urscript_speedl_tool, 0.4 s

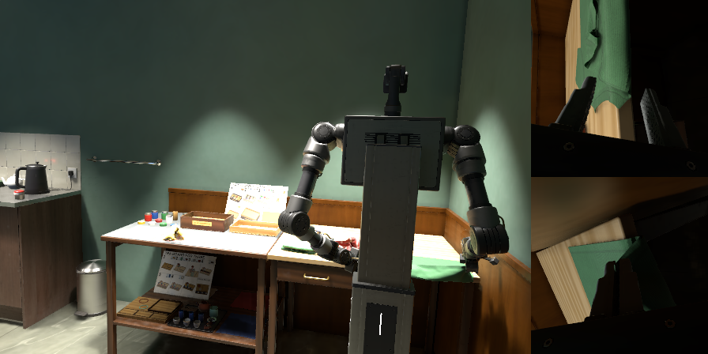R 951 572 1606, 39 67 63, -23 74 -63, 3. L 504 598 1686, 77 37 52, -31 93 -21, 49. Base. Camera 1423, 0 12 99, 100 -3 0

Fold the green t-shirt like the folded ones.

speedl(in_tool([0.005, -0.049, -0.004, -0.44, -0.05, -0.22]), a=5) # right
rq_move(250) # right
speedl(in_tool([0.000, 0.000, 0.000, 0.00, 0.00, 0.00]), a=5) # left
rq_move(141) # left
set_base([0.000, 0.000, 0.000])
